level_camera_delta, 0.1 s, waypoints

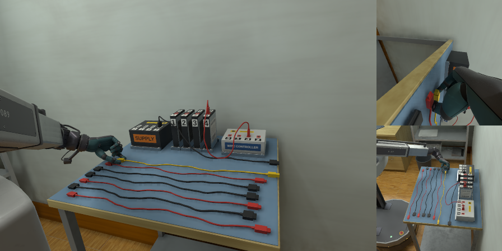R -301 376 790, 76 60 -25, 31 0 95, 6, tips 13 30 122, 15 65 123, 6 36 87, -8 31 78, -18 32 70. Base. Camera 386, -3 31 95, 100 9 0

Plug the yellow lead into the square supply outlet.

R501502500500499503496t502504500i500496499m500500500r500500500l500500500 B500500500
